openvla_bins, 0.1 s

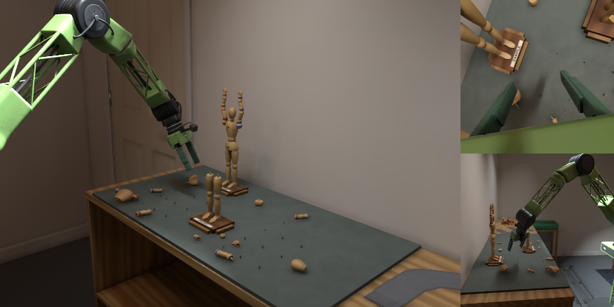R -144 42 1693, 42 90 12, -24 24 -94, 85. Base. Camera 1487, 1 -96 -28

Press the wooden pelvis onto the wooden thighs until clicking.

129 129 142 133 122 116 209 128 128 128
